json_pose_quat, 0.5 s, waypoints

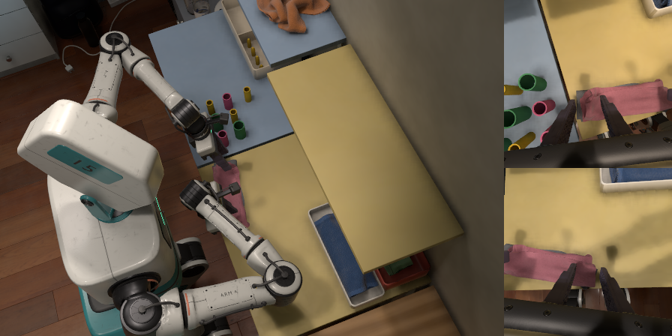R 312 22 68, 29 3 -96, -17 -98 -8, 49. L 353 222 70, 26 -12 -96, -17 -98 8, 50. Base. Camera 267 -600 1515, 9 46 -88, 93 -35 -9
{"right": {"position": [0.312, 0.022, 0.068], "rotation": [0.027, -0.985, 0.091, -0.144], "gripper": 0.049}, "left": {"position": [0.353, 0.222, 0.070], "rotation": [0.050, 0.987, -0.077, 0.134], "gripper": 0.050}, "base": [0.000, 0.000, 0.000]}

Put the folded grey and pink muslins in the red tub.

{"right": {"position": [0.310, 0.023, 0.027], "rotation": [0.020, -0.986, 0.091, -0.142], "gripper": 0.052}, "left": {"position": [0.348, 0.231, 0.029], "rotation": [0.044, 0.987, -0.078, 0.136]}}
